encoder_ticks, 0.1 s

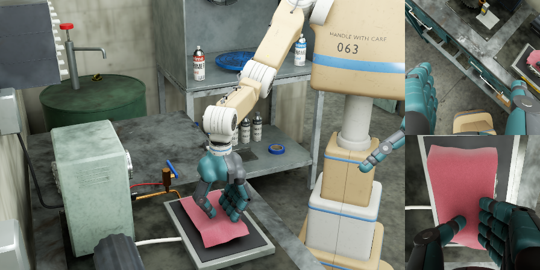R joints 54 15 41 16 -94 -130, 679 -274 99, 0 0 -100, -69 73 0, 25, tips 0 -27 181, 43 24 183, 14 24 183, -14 24 183, -43 24 183. L joints 27 10 114 20 -104 108, 595 177 248, 53 -21 -82, -6 -98 21, 156, tips 0 97 180, 43 -93 183, 14 -93 183, -14 -93 183, -43 -93 183. Torso joints 677. Camera 1656 127 837, -82 -38 -44, -41 91 -2
2665,2221,2519,2228,975,564,25,0,-27,181,43,24,183,14,24,183,-14,24,183,-43,24,183,2351,2163,3349,2272,867,3273,156,0,97,180,43,-93,183,14,-93,183,-14,-93,183,-43,-93,183,677

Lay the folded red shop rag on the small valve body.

2687,2214,2478,2223,996,565,25,0,-27,180,43,24,183,14,24,184,-14,24,184,-43,24,183,2351,2163,3350,2273,866,3273,156,0,97,180,43,-93,183,14,-93,183,-14,-93,183,-43,-93,183,677
